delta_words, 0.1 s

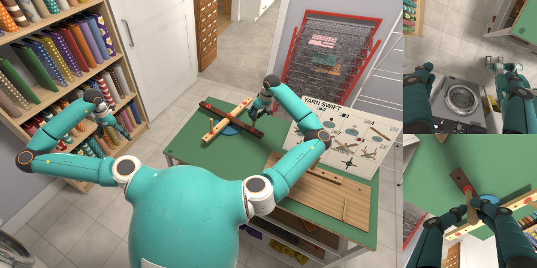R 242 782 788, -13 98 12, -94 -9 -33, 5, tips 0 -12 144, 12 8 146, -12 11 146. L -452 745 656, 0 100 0, 98 0 -20, 126, tips 0 75 145, 12 -74 147, -12 -74 147. Base. Camera 955, -4 75 66, 100 5 0

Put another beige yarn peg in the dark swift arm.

R down 5 close 5t500518491i500486493m500482492 L right 0
